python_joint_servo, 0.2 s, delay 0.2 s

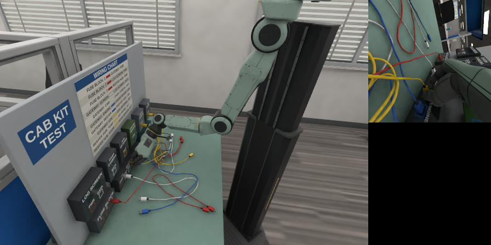R joints 55 10 72 50 -70 -134, 505 -335 54, 48 -35 -80, 59 81 0, 2, tips 21 42 148, 22 72 150, 8 55 75, -13 51 67. Torso joints 832. Base. Camera 738 468 816, -47 -70 -53, -84 54 4
arm.servo_j([0.957, 0.179, 1.258, 0.878, -1.219, -2.344])
arm.gripper.move(0.002)
arm.move_thumb(0.021, 0.042, 0.148)
arm.move_index(0.022, 0.072, 0.150)
arm.move_middle(0.008, 0.055, 0.075)
arm.move_ring(-0.013, 0.051, 0.067)
torso.move(0.832)
base.move(0.000, 0.000, 0.000)

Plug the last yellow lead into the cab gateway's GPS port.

arm.servo_j([0.957, 0.177, 1.261, 0.879, -1.222, -2.344])
arm.gripper.move(0.008)
arm.move_thumb(0.021, 0.037, 0.147)
arm.move_index(0.020, 0.078, 0.150)
arm.move_middle(0.008, 0.055, 0.076)
arm.move_ring(-0.013, 0.052, 0.068)
